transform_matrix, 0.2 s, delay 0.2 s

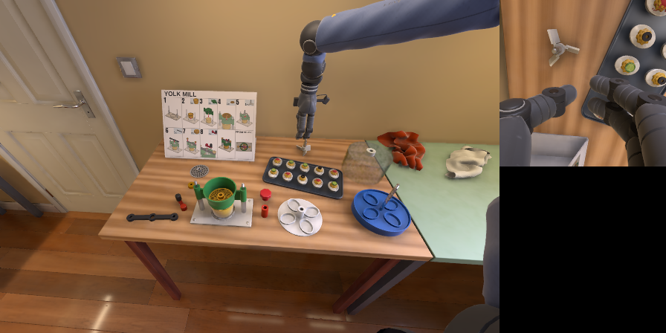R 836 -357 139, -1 0 -100, -99 17 1, 14, tips 0 -19 176, 15 18 178, -15 18 178. Base. Camera 140 -21 620, 73 -12 -67, -17 -99 0
matrix: -0.170 -0.985 -0.010 0.836 -0.985 0.170 0.000 -0.357 0.002 0.010 -1.000 0.139; gripper: 0.014; thumb: 0.000 -0.019 0.176; index: 0.015 0.018 0.178; middle: -0.015 0.018 0.178
base: 0.000 0.000 0.000

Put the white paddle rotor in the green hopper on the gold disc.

matrix: -0.171 -0.985 -0.002 0.872 -0.985 0.171 -0.007 -0.409 0.007 0.001 -1.000 0.126
